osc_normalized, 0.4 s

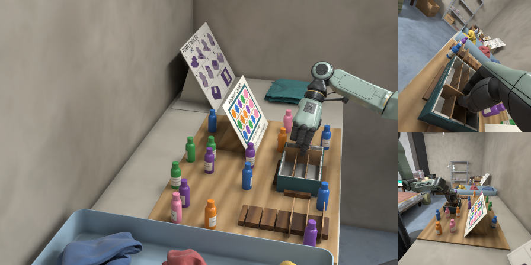R 430 -276 83, 17 -1 -99, 71 69 12, 0, tips 20 48 148, 22 65 150, 9 54 75, -13 52 67. Base. Camera 1314 937 908, -35 -82 -46, -92 39 0

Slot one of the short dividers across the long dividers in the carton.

[-0.002, 0.001, -0.087, 0.000, 0.000, 0.000, 1.00, 0.000, -0.074, 0.023, -0.012, 0.066, 0.025, 0.000, 0.000, 0.000, 0.000, 0.000, 0.000, 0.000, 0.000, 0.000]
